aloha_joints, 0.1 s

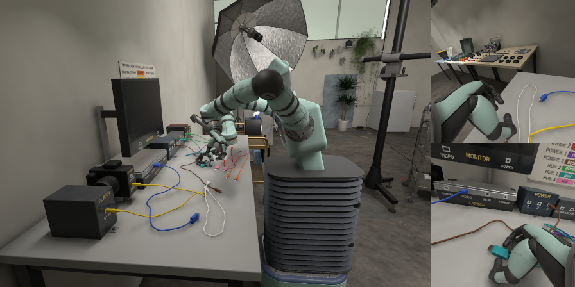R joints 124 21 -110 103 -157 72 -33, 529 124 -1, 20 54 -82, 94 -35 0, 15, tips 14 20 90, 15 59 91, 5 37 63. L joints 151 80 -138 118 -133 137 -29, 440 410 142, 28 41 -87, 82 -57 0, 13, tips 14 -22 90, 14 -57 92, 5 -37 62. Torso joints 133. Base. Camera 339 1182 423, 11 -96 -27, -99 -11 -2
[2.628, 1.401, -2.405, 2.052, -2.315, 2.384, -0.511, 0.16, 0.014, -0.022, 0.090, 0.014, -0.057, 0.092, 0.005, -0.037, 0.062, 2.162, 0.369, -1.924, 1.803, -2.746, 1.256, -0.579, 0.19, 0.014, 0.020, 0.090, 0.015, 0.059, 0.091, 0.005, 0.037, 0.063, 0.133, 0.000, 0.000, 0.000]

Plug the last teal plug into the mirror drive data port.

[2.628, 1.400, -2.405, 2.050, -2.315, 2.384, -0.512, 0.16, 0.014, -0.022, 0.090, 0.014, -0.057, 0.092, 0.005, -0.037, 0.062, 2.159, 0.367, -1.925, 1.801, -2.748, 1.256, -0.578, 0.14, 0.014, 0.024, 0.090, 0.015, 0.054, 0.091, 0.005, 0.036, 0.062, 0.132, 0.000, 0.000, 0.000]
